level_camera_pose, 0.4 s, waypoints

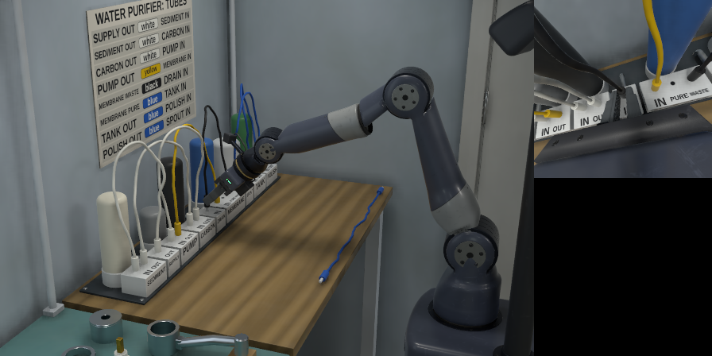R -142 641 1640, -67 69 27, 37 0 93, 14. Base. Camera 1526, 0 34 94, 100 0 0
R465660660433569527537500593014 B500500500

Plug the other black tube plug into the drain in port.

R465661660433569527537500593000
